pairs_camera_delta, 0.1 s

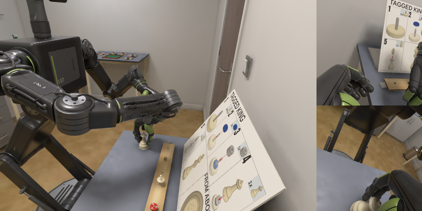R -57 140 746, -2 90 43, -82 -27 51, 23, tips 15 27 124, 24 66 125, 6 65 125, -9 40 66, -21 39 60. L -39 21 852, -10 89 -44, -99 -7 9, 42, tips 15 -19 124, 21 -75 125, 4 -75 125, -12 -76 122, -28 -78 109. Base. Camera 481, 2 -90 -43

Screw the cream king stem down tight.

R: position x=-1 y=+8 z=+4 rotation rx=+0.0 ry=+1.3 rz=+0.7 grip=-15 thumb thumb_x=+0 thumb_y=-1 thumb_z=+0 index index_x=+0 index_y=-4 index_z=+0 middle middle_x=+0 middle_y=+1 middle_z=+0 little little_x=+0 little_y=+0 little_z=+0 | L: position x=+0 y=+0 z=+0 grip=+1 thumb thumb_x=+0 thumb_y=+0 thumb_z=+0 index index_x=+0 index_y=+0 index_z=+0 middle middle_x=+0 middle_y=+1 middle_z=+0 ring ring_x=+0 ring_y=-1 ring_z=+0 little little_x=+0 little_y=+0 little_z=+0 | base forward=+0 left=+0 turn_left=+0.0
